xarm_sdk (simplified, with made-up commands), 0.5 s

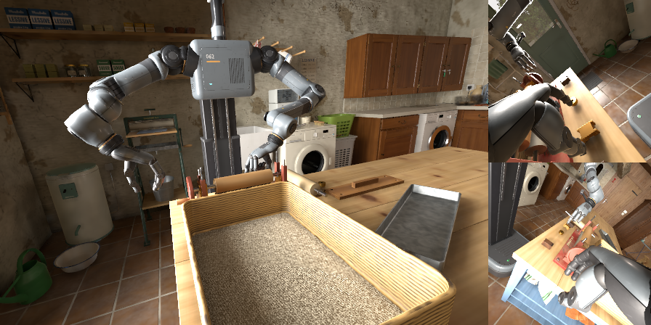R 467 -373 932, 1 0 -100, -3 100 0, 34, tips 17 22 124, 26 72 125, 6 72 125, -15 72 121. L 371 30 869, 1 -7 -100, 0 100 -7, 49, tips 17 -2 124, 28 -91 126, 6 -44 75, -13 -40 67. Base. Camera 1149 -296 1163, -91 31 -28, 34 94 -6
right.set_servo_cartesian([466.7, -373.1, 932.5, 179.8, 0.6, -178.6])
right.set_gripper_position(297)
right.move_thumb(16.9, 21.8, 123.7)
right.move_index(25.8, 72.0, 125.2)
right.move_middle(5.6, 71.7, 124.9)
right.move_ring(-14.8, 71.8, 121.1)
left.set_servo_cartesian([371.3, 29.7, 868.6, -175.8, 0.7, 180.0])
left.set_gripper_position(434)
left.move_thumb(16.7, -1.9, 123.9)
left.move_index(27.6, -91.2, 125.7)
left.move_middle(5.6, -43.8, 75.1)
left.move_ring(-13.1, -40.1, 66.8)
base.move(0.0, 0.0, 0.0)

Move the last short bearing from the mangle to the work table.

right.set_servo_cartesian([466.7, -373.3, 932.5, 179.8, 0.6, -178.6])
right.set_gripper_position(299)
right.move_thumb(17.0, 21.6, 123.7)
right.move_index(26.3, 72.0, 125.2)
right.move_ring(-14.9, 71.8, 121.0)
left.set_servo_cartesian([406.2, -49.1, 928.3, -171.2, 6.1, 186.1])
left.set_gripper_position(189)
left.move_thumb(16.8, -21.3, 123.9)
left.move_index(25.9, -71.9, 125.2)
left.move_middle(5.6, -43.8, 74.9)
left.move_ring(-13.0, -40.1, 66.7)
